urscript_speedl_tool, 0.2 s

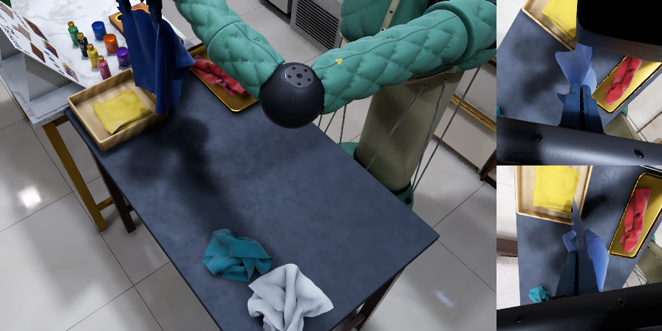R -318 723 1030, 9 99 -5, 45 0 89, 2. L -233 722 988, -10 99 4, 44 1 90, 2. Base. Camera 1104, 0 81 58, 100 0 0

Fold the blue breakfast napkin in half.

speedl(in_tool([-0.102, -0.028, 0.009, -0.07, -0.01, -0.70]), a=5) # right
rq_move(245) # right
speedl(in_tool([-0.097, 0.032, -0.011, 0.04, -0.01, -0.70]), a=5) # left
rq_move(242) # left
set_base([0.000, 0.000, 0.00])
